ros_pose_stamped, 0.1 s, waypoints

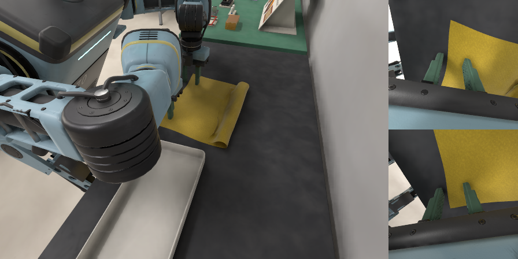R 350 -31 15, -1 0 -100, 98 -20 -1, 36. L 399 162 15, 0 0 -100, 98 -21 0, 36. Camera 522 -499 444, -11 69 -71, 98 17 1
right_pose: {position: {x: 0.3496, y: -0.0308, z: 0.0152}, orientation: {x: -0.776, y: -0.631, z: 0.003, w: 0.001}}
right_gripper: {position: 0.0358}
left_pose: {position: {x: 0.3988, y: 0.1616, z: 0.0148}, orientation: {x: 0.777, y: 0.630, z: -0.001, w: 0.002}}
left_gripper: {position: 0.0359}

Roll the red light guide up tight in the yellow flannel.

right_pose: {position: {x: 0.3493, y: -0.0305, z: 0.0101}, orientation: {x: -0.776, y: -0.631, z: 0.002, w: 0.001}}
left_pose: {position: {x: 0.3979, y: 0.1618, z: 0.0088}, orientation: {x: 0.777, y: 0.630, z: 0.000, w: 0.002}}
